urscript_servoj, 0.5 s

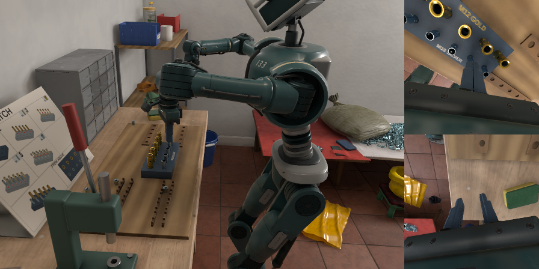R joints 92 78 -89 121 -88 92 -62, 365 -338 134, 0 0 -100, 97 25 0, 32. L joints 101 17 -108 100 -82 73 -75, 413 20 88, 0 0 -100, 41 -91 0, 0. Torso joints 431. Base. Camera 252 1066 598, 4 -90 -42, -100 -5 3
servoj([1.6090, 1.3617, -1.5591, 2.1097, -1.5359, 1.6077, -1.0789]) # right
rq_move(182) # right
servoj([1.7605, 0.2964, -1.8878, 1.7509, -1.4300, 1.2825, -1.3171]) # left
rq_move(255) # left
set_torso([0.431])
set_base([0.000, 0.000, 0.0000])

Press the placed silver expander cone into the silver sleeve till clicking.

servoj([1.5657, 1.1688, -1.5613, 1.8924, -1.5700, 1.5735, -1.0175]) # right
servoj([1.8086, 0.4386, -1.8798, 1.8654, -1.4071, 1.3132, -1.3013]) # left
rq_move(243) # left
set_torso([0.430])
